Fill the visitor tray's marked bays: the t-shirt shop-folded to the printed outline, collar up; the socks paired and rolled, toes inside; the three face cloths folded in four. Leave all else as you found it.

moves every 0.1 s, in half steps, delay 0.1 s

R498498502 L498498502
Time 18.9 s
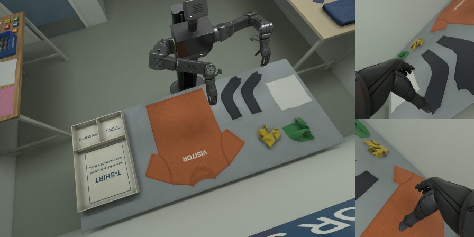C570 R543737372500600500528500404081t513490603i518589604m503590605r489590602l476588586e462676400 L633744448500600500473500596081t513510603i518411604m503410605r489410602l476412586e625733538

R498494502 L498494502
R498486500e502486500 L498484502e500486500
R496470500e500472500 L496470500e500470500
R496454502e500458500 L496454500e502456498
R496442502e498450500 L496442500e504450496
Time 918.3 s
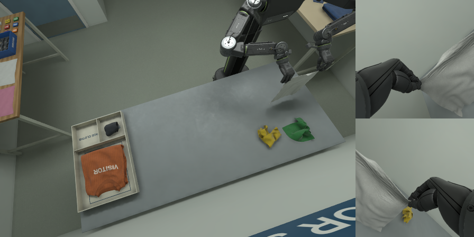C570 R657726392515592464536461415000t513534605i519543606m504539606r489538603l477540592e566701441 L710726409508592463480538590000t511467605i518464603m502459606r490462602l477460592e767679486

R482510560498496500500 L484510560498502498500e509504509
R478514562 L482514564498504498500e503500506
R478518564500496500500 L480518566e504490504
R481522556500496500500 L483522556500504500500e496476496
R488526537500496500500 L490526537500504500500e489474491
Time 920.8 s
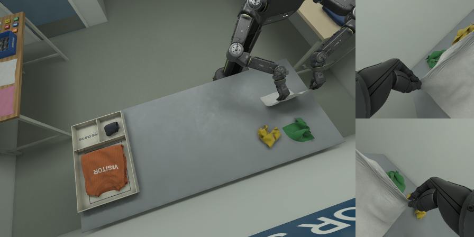C570 R663757375511596476538474411000t513534605i519543606m504539606r489538603l477540592e580711438 L716757392505597475479526594000t511467605i518464603m502459606r490462602l477460592e756687475

R509546465 L513546465504500500500
R511546465504500502500e545508490 L513546467504500502500e464528477
R509546467504500502500 L513548467504500502500
R509546467 L513548467
R509548467502500502500 L511548469502500500500
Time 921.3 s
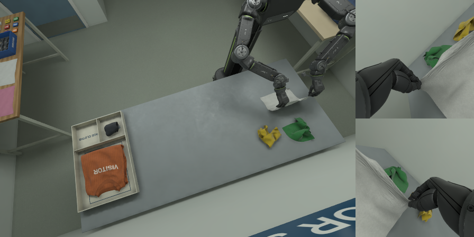C570 R665767367509597479538477410000t513534605i519543606m504539606r489538603l477540592e589713436 L719767384504597478478522595000t511467605i518464603m502459606r490462602l477460592e750693471

R509548467 L511546469502500500500
R509544471 L511544471
R508540475 L510542475
R504534480 L508534479
R503526486 L505526485
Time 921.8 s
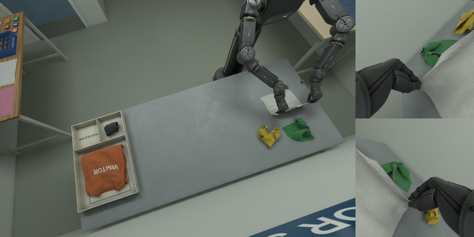C570 R668777360509598481538479410000t513534605i519543606m504539606r489538603l477540592e599716436 L721777377504598480478520596000t511467605i518464603m502459606r490462602l477460592e742700468

R501516492 L503516494
hold
hold
hold
R495496511 L499496508
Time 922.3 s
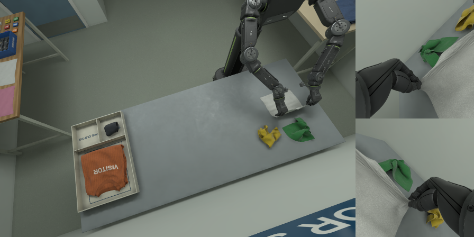C570 R668781357509598481538479410000t513534605i519543606m504539606r489538603l477540592e604717436 L721781375504598480479521595000t511467605i518464603m502459606r490462602l477460592e739704467

R492494517 L496494517
R488490525 L492490525e514488503
R485488532 L489488531e518484504
R484488538 L486488538
R480490542 L484490544
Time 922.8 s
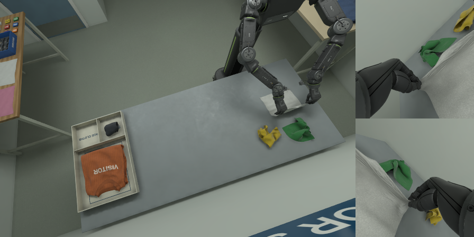C570 R667780360508598480538479410000t513534605i519543606m504539606r489538603l477540592e599718437 L720780377504598479478521595000t511467605i518464603m502459606r490462602l477460592e742702468

R480492546e458498506 L482492546
R478494546 L482492546
R478496546 L482494546
R478498546 L482498546
R480500546 L482502546
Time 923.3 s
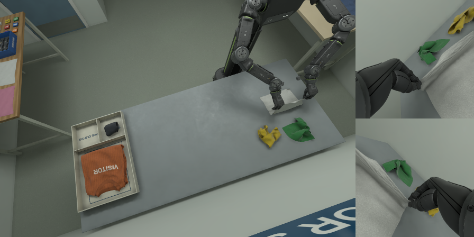C570 R663778369508598480538478410000t513534605i519543606m504539606r489538603l477540592e589718439 L716777387504598479478521595000t511467605i518464603m502459606r490462602l477460592e748700471

R480506544 L482506546500500500500e511502507
R482512544 L484514546
R482520544498500500500 L486520544498500498500
R482524542 L486526542
R482526542 L486526542
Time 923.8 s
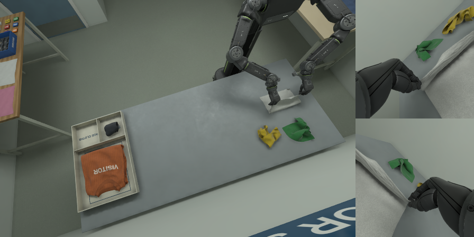C570 R659779378509598480538478410000t513534605i519543606m504539606r489538603l477540592e581720442 L712779396504598479478522595000t511467605i518464603m502459606r490462602l477460592e751701473

R482526540498500500500 L486528542498500500500
R484526540 L486526542
R484528540498500498500e484512518 L486528540498500500500e499522506
R484528540498500498500 L486526540498500498500e496520504
R484526538 L486526538498500498500e494522505
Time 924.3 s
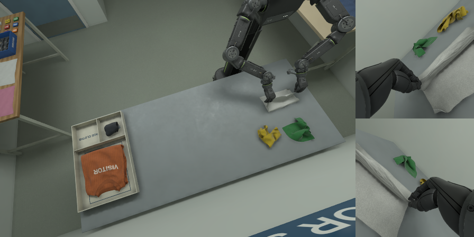C570 R656785387509597478538476411000t513534605i519543606m504539606r489538603l477540592e577724447 L709785404505597477478523595000t511467605i518464603m502459606r490462602l477460592e752706476

R485522534498500500500 L487524535498498498500e497522506
R489516529496500500500 L491518531498500500500e499518506
R490514523 L492516525498500500500e499514506
R494508517 L498508516498500500500
R495504509500500500500 L499504508
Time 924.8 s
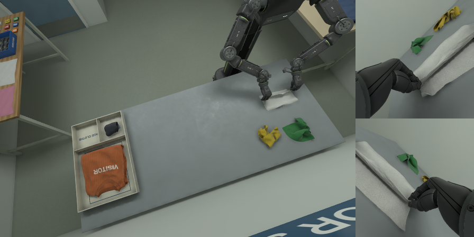C570 R653790393510597476538474411000t513534605i519543606m504539606r489538603l477540592e573726450 L706789411505597475478525594000t511467605i518464603m502459606r490462602l477460592e752709477

hold
hold
hold
R502488496 L502494500
R503474490498500498500 L503488494498500498500
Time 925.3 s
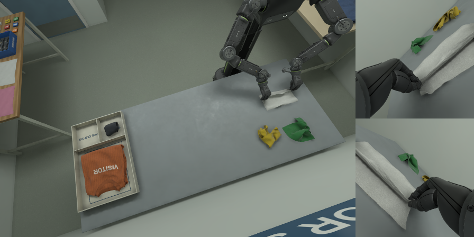C570 R653790394510597476538474411000t513534605i519543606m504539606r489538603l477540592e573727451 L706790412505597475478526594000t511467605i518464603m502459606r490462602l477460592e752710478

R506460483 L505482489
R508454479496500498500 L505478485496500498500
R510450477496500498500 L505476485496500498500
R508450479494500499500 L507476485494500499500
R508454483494500499500 L505478487
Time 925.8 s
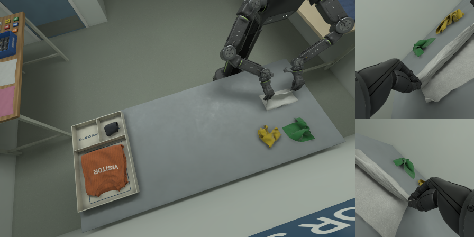C570 R655781390511596474537471412000t513534605i519543606m504539606r489538603l477540592e573724449 L707786409506596472479528593000t511467605i518464603m502459606r490462602l477460592e752708477

R507460487494500499500 L505480489494500499500
R505468489496500498500 L503484494
R503476492494500499500 L504490496494500499500
R502484496494500497500 L502494498494500499500e498498496
R500492500494500497500 L502496500492500499500
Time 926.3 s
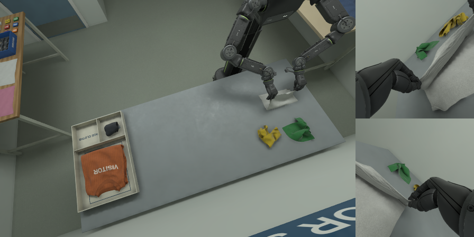C570 R656774386512594470537467413000t513534605i519543606m504539606r489538603l477540592e573722447 L708782406507595468479532592000t511467605i518464603m502459606r490462602l477460592e753707477

R497502506492500497500 L500502504492500499500
R493514513489500495500e495512513 L499506510490500497500
R492526523487500495500 L498514516488500497500
R489536527487500495500 L496520518486500497500
R489542531487500495500 L496522520486500497500
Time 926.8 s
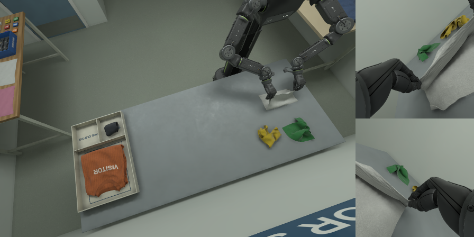C570 R655776388515592463536460416000t513534605i519543606m504539606r489538603l477540592e572724450 L707783407508592461479539590000t511467605i518464603m502459606r490462602l477460592e753709478

R487544531487500495500 L496524522486500497500
R489540531487498495500 L496522522485500495500
R489538531485498495500 L494520523486500497500
R489534529485498493500 L494518523486500497500e494536519
R489532529485498493500 L494516525486502497500e496540522
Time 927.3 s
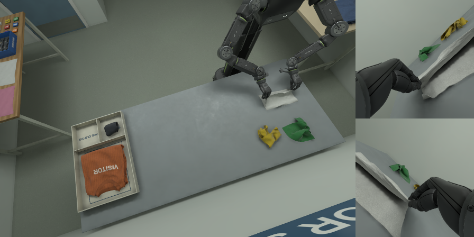C570 R653785394519587454535451420000t513534605i519543606m504539606r489538603l477540592e570731457 L706788411510587452481549585000t511467605i518464603m502459606r490462602l477460592e751716480

R489530527487498493500 L494516525486502497500e496540524
R490528525487500495500 L494516523488502497500e496536522
R492522521490500497500 L496512518490500497500e496532522
R494516519492500497500 L498510516492500497500e498526520
L499506510494500499500
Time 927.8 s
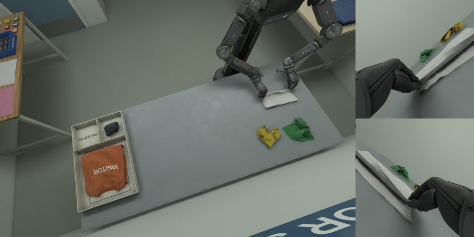C570 R651791399523582447533442425000t513534605i519543606m504539606r489538603l477540592e569736463 L705792415512582444483557580000t511467605i518464603m502459606r490462602l477460592e751724485

L501502506
hold
L502498502
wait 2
R500498502502500502500t501508497i498496499m499502499r500505500l499505501 L500496502502500500500t503491497i500498501m501501499r499495501l498495501
R498496500t500495499i499507500m499511500r499512501l498511501 Lt502504499i500487502m501490500r499486501l498489501e505504508
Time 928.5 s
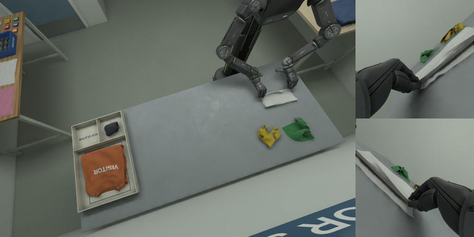C570 R651792400524581446533441426000t513534605i519543606m504539606r489538603l477540592e569737465 L705792416512581442483559579000t511467605i518464603m502459606r490462602l477460592e750726487

R498496500504500502500t500487500i499515501m499518500r499516500l500518500 L500496502504500502500t502512499i501480502m501486500r499483501l499479501
R498494502504500502500t500485500i499513499m500515500r500517501 L500496504504500502500t502515499i501481501m501485498r500483501l500486500e507508513
R500494502504500502500i499511499m500511500r501510499l501508499 L500494502504500502500t501511500i500487500r501490499e505504510
Rt500495500i500504499r501506499l501506499 L500494504504500502500t500505500l501496499
R500496502504500502500 L500494502504500502500i499498500l501497499
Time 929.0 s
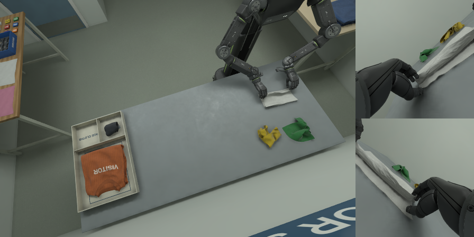C570 R650792400523582448534443425024t513521605i517558605m503557605r489558603l476557592e568736464 L705792416511583445483556581024t513479604i518442605m503442605r489442603l476442593e752727489

R500496504r500501500 L500496504
R500496504502500502500l500501500 L500498502502500500500
hold
R500498502 L500498502
hold
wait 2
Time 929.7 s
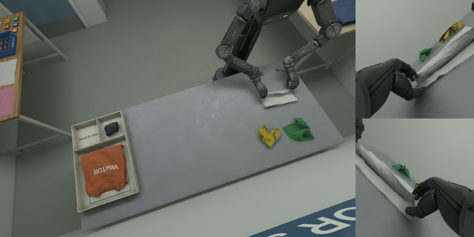C570 R650791401522584450534445424027t513520605i518559605m503558605r489559602l477561592e568735464 L705791417511584447482555582026t513480604i518441605m503441605r490441602l477439592e752726489

Rm500503500r501505501l502501500
Rm500505501l501505500
Rm500505501r501505501
Rm500505501r500506501l501505500
Rm500506501r500506500l501505499
Rm500506501r500506500l501505499
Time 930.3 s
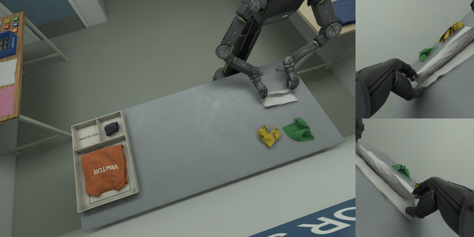C570 R650791401522584450534445424030t513520605i518559605m503564606r490567604l478567592e568735464 L705791417511584446482555582026t513480604i518441605m503441605r490441602l477439592e752726489

Rm500506501r500506500l500504499
Rm500505500r500506500l500502500
Rm500504500r500506500
Rm500504500r500506500l500501500
Rm500504500r499506500l500501500
